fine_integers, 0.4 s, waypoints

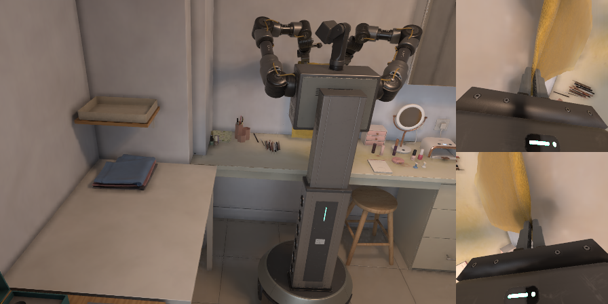R 615 -162 541, 68 19 -71, 73 -2 69, 5. L 622 29 544, 67 -22 -71, -73 2 -69, 6. Base. Camera -1608 466 1062, 89 1 -46, 2 -100 3
61508,-16202,54106,17772,18833,9093,513,62191,2909,54373,-17368,19385,-9269,595,0,0,0

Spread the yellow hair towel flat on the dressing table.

60364,-16019,50259,18219,19163,8759,663,60278,3134,51219,-17849,19745,-8850,740,15,0,0
